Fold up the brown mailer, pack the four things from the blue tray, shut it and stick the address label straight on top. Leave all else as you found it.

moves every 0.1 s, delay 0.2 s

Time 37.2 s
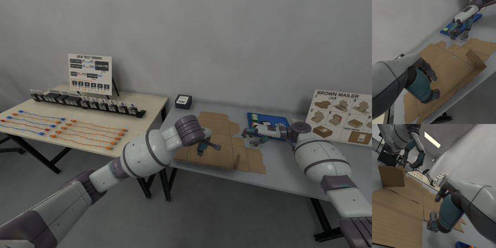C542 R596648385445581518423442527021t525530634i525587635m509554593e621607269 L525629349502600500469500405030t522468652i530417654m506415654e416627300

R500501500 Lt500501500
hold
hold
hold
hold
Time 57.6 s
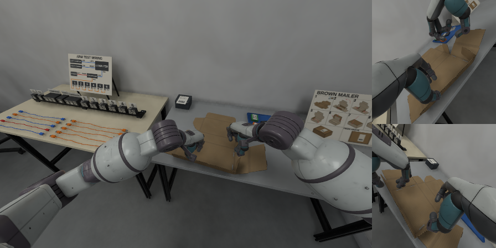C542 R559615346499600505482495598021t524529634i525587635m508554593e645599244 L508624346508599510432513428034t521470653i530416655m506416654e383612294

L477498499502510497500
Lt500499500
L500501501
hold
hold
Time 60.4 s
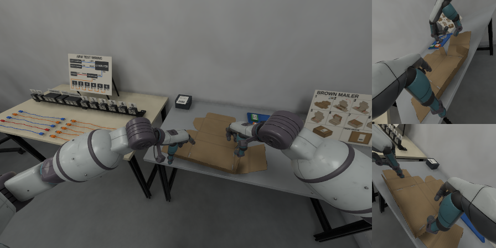C542 R558615346499600505482495598059t525510651i525614654m507567632e644599244 L500623346513599511425517436085t522514652i522370653m508446593e367602287

Rt497494498i502502499m500521500
hold
hold
R492509494499505500500t499505501i500501499m500497500 Lt500493502i500502501
R485519488498511500500t499508501i500498499m500492500 L499502501500501500500t500490501i500505501
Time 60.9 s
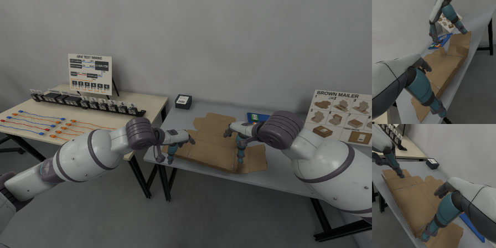C542 R558615346499600505482495598119t522487652i530625655m506629654e644599244 L500623346513599511425517436085t522514652i522370653m508446593e367602287

R482522487498516500500t500510501i500496499m500489500 L491513508500503500500t500488501i500508502
R484518489499518500500t500510500i500493499m500489500 L484523516500505500500t500489500i500509501
R484517489498519500500t500511500i500492499m500489500 L482527519500506500500t500490500i500510501
R485517490498519499500t500511500i500490500m500489500e477520511 L484523517500505499500t500489500i500510500
R486518490498519499500t500511500i500490500m500489500e475519512 L490514510t500490499i500510500
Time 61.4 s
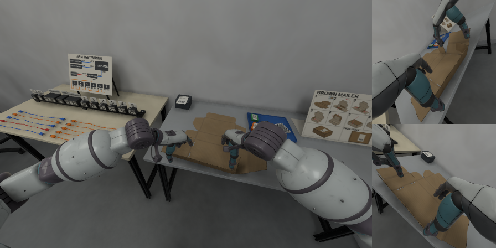C542 R550624340499600502509498600093t521502653i530615655m506615654e635610246 L495631351513599510421517441062t522497653i522383655m508446593e363599285

R487516490498518499500t500511500i500490500m500489500e475519510 Lt500490493i499510499
R491510493499512499500t500511500i500490500m500489500e483513507 Lt502489485i500510493
Rt500511500i500489500m500489500 Lt502490483i501510488
Rt500510500i500489500m500489500 Li503509484
Rt500509500i500489500m500490500 Lt501494493i503509487
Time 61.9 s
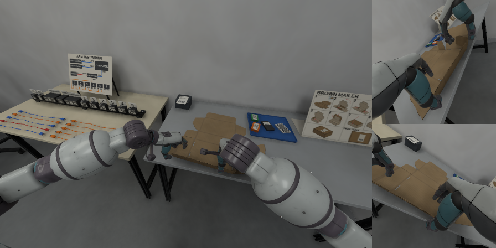C542 R545631336500600500533500594062t521517653i529601655m506599654e626617250 L493635354514598510420518443037t523480643i522399651m508446593e361598284

R500501500499500500500t500508500i500495500m500495500 Lt500493497i502509493
Rt500502500i500495500m500496500 Lt500496499i501509498
Rt500502500i500496500 Li500503500
Ri500498500m500499500 Lt500497500i500503500
Rt501511498i500493498m500497499 Lt500499500
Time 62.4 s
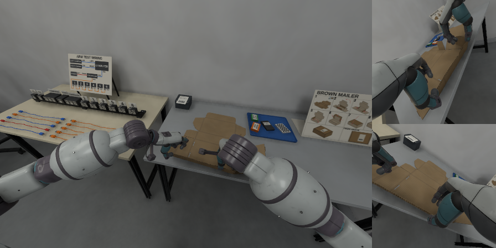C542 R545631336500600500533500594039t521528653i529588655m506587654e626617250 L493634354514598510420518443021t524472633i525414636m508446593e361598284

Rt500502500i500499500m500499500 Lt500498500i500501500
Rt500504500i500497500m500499500 Lt500498499i500504499m500500499
Rt500496501i500502501m500501501 Lt500499500i500500499m500499500
Li500501499m500499500
Lt500499500i500498500m500500501
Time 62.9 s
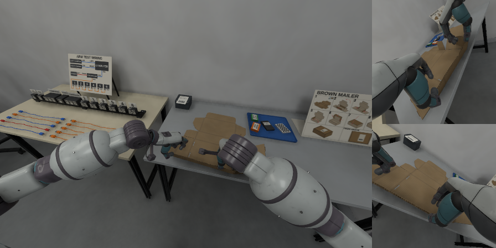C542 R545631336500600500533500594032t521532653i529584654m506585654e626617250 L493634354514598510420518443017t524469633i526417635m508445593e361598284

Rt500499500 Lt500499500
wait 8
R501500501 L501500500
hold
hold
hold
R501522500500494500500
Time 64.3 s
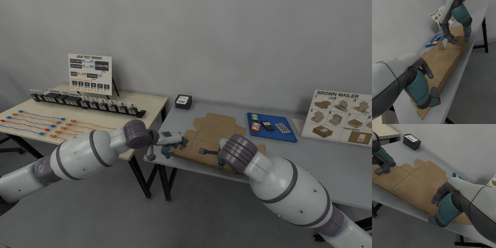C542 R545631336500600499533501594034t522530653i529585655m506586655e626617250 L493634354514598510420518443017t524468633i526416635m508445593e361598284

R502542502500489500500
R505544508500491500500
R506532515e504501490
R504518512e502499496
Re502500498
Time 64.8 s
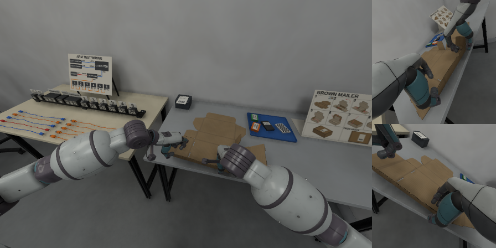C542 R547646340501600499523501597034t522530653i529585655m506586655e628618244 L493634354514598510420518443017t524468633i526416635m508445593e361598284

hold
Rt500501500i500498500m500498500
Rt500505500i500495500m500495500
Rm500495500
Rt500504500i500495500m500494500
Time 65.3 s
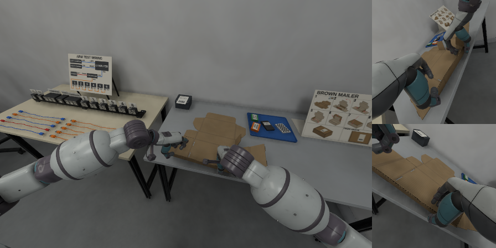C542 R547648341500600499523500597029t522533653i529582655m506583655e629618243 L493634354514598510420518443017t524468633i526416635m508445593e361598284

Rt500503500i500495500m500494500
Rt500498500i500495500m500494500
Ri500495500m500494500
Ri500495500m500494500
Ri500495500m500494500
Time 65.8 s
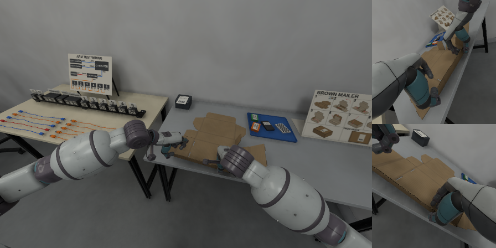C542 R547648341500600500523500597020t522534653i529575655m506574655e629618243 L493634354514598510420518443017t524468633i526416635m508445593e361598284

Ri500495500m500494500
Ri500494500m500494500
Ri500494500
Rt500505500i500497499m500498499
Rt501516496i500492496m500496497
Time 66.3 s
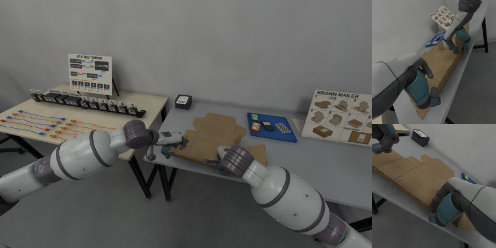C542 R547648341500600500523500597013t522533653i529567655m506565655e629618243 L493634354514598510420518443017t524468633i526416635m508445593e362598284

Rt500504500i501499500m500499500
Rt500505499i500497499m500499499
Rt501515496i499489496m500496498
Rt503528490i499481491m500491495
Rt503528489i499480490
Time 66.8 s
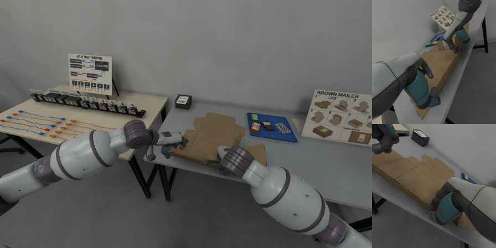C542 R547648341500600500523500597001t522541652i529563654m506562653e629618243 L493634354514598510420518443017t524468633i526416635m508445593e361598284

Rt504528489i501478490m501491496
hold
hold
Rt503528489i500479490
R500502500 L501502501
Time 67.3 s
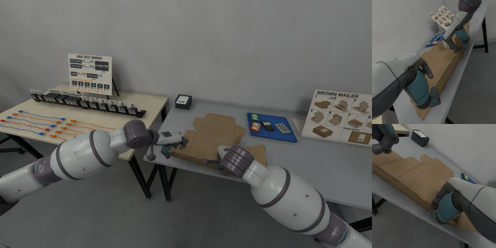C542 R547648341500600500523500597000t522543652i528562654m506560653e629618243 L493634354514598510420518443017t524468633i526416635m508445593e362598284

R500504500 L502513504
R499507500 L503525507
L503532508
L503530511
L504516523500501500500
L506502536500504500500
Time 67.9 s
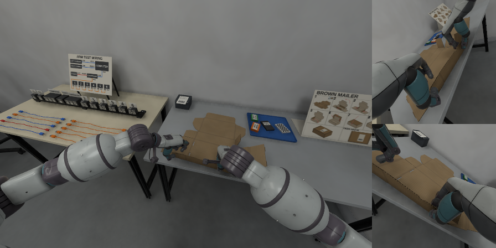C542 R547648341500600500523500597000t522543652i529561654m506560652e629619243 L494646357514598510420517443017t524468633i526416635m508445593e365603283

R500507500 L514496540500508500500
L522497536500511500500
L532498527500513500500
L539498518500513500500
L543499505500513500500
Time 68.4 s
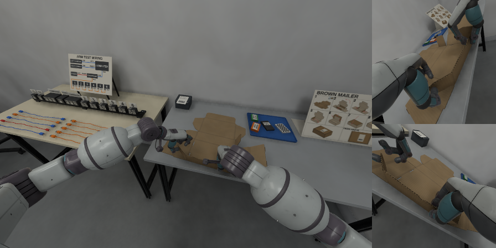C542 R548648341500600500523500597000t522543652i529561654m506560652e629618243 L504646374516599507412517456017t524468633i526416635m508445593e378605297

L542498494501514500500
L538499481501514500500e523504514
L532499471500513500500e516503509
L523501466499510500500e507504501
L514502466499507499500e501505496
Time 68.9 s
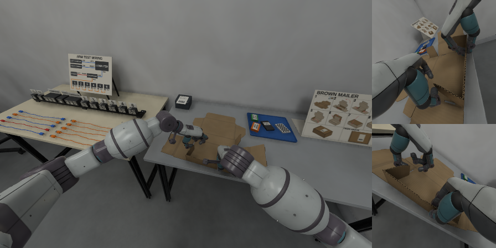C542 R547648341500600500523500597000t522543652i529561654m506559652e629618243 L524645368516599504404517479017t524468633i526416635m508445593e392608307

L506501479
L501500495
L495498519500497500500
L489496537500493500500t501499499
L477496541500489500500
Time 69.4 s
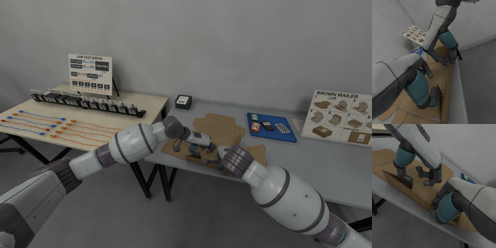C542 R547648341500600500523500597000t522543652i529561654m506559652e629619243 L527645362517598503403517484017t524468633i526416635m508445593e393609306

L467498533500487500500
L459501520500486500500t500500501
L457500511500488499500t500503501i500498501
L463495511501499496500
L472489517501510492500t500503500
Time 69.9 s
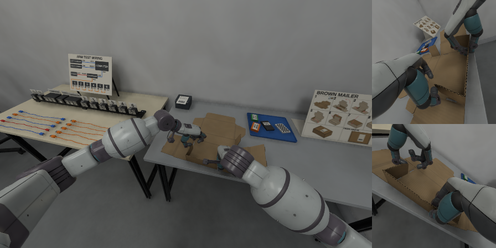C542 R548648341500600500523500597000t522543652i529561654m506559652e629619243 L512644376517598506408518465016t524467633i526415635m508445593e383605302

L480490525501515489500
L485494529500516488500
L491500532500517488500
L497504534501517489500
Ri499479489m501493497 L502509534501516489500
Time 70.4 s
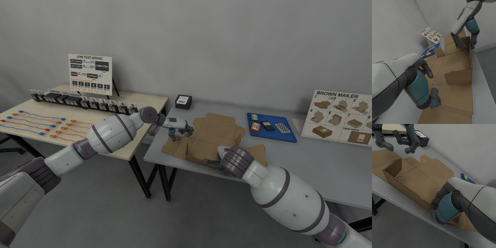C542 R548648341500600500523500597000t522543652i529561654m506559652e629619243 L500640386533594503407533483020t524471633i526414636m508445593e383604303

L505511534501516489500
L506513533501516489500
L506512533501516490500
L506512532500512493500
L507511528500507497500
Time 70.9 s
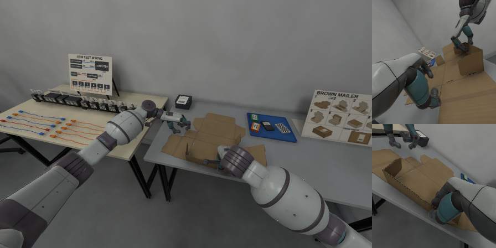C542 R548648341500600500523500597000t522542652i530561654m507559653e629619243 L502644403552585492416553511020t524471633i526414636m508445593e409608316

L505507517500503500500
hold
L500501501
hold
hold
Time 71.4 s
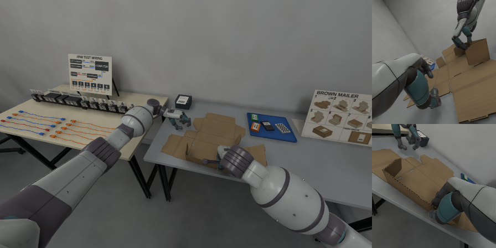C542 R548648341500600500523500597000t522542652i530561653m507559653e629619243 L504647412556582487421558519020t524471633i526414636m508445593e422603324

hold
L500502502
hold
hold
hold
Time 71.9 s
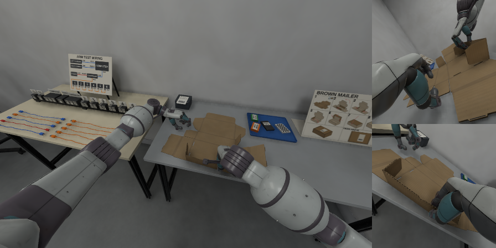C542 R548648341500600500523500597000t522542652i530561653m507559653e629619243 L504647412556582487420557519020t524471633i526414636m508445593e423603325

R499492500 L500504499
R499478500 L498507497500499500500
R499466501 L497508496500498500500e490505494
R499464500 L497506495500498500500
R499463499e502488516 L498507494500498499500
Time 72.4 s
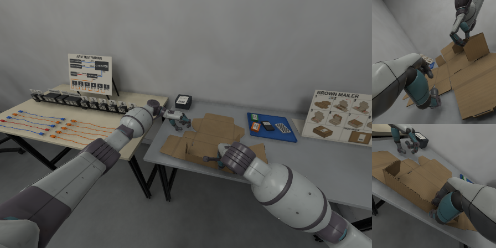C542 R547640341500600500523500597000t522543652i530561654m507560653e629617246 L503649411556582488420557517020t524471633i526414636m508445593e421604322

R500466500e502487516 L500507495500498499500
R500479500 L509505495
L520502493
L526502491
R501503501t503527489m499492495 L525500493
